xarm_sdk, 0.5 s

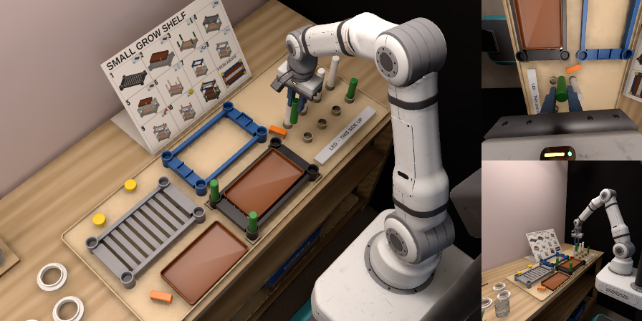R 514 -138 167, 0 0 -100, 100 9 0, 21. Base. Camera -27 625 1286, 39 -40 -83, -71 -70 0
arm.set_servo_cartesian([514.3, -138.5, 166.6, -179.9, 0.1, 95.2])
arm.set_gripper_position(161)
base.move(0.0, 0.0, 0.0)

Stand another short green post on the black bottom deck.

arm.set_servo_cartesian([523.6, -80.3, 133.8, -180.0, -0.2, 95.2])
arm.set_gripper_position(68)
